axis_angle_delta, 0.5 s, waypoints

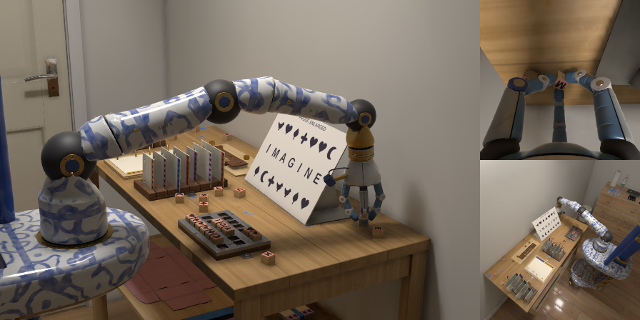R 712 -154 31, 9 -2 -100, 55 84 3, 19, tips 0 -16 145, 17 8 146, -17 8 145. Base. Camera -287 -1390 679, 45 84 -31, 88 -47 0

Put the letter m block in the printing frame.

position: -10.2 -4.5 4.5; rotation: -0.08 0.15 0.98 10.0; gripper: 0.5; thumb: 0.0 0.3 -0.1; index: -1.1 -0.3 -0.4; middle: 1.0 -0.3 -0.4
base: 0.0 0.0 0.0
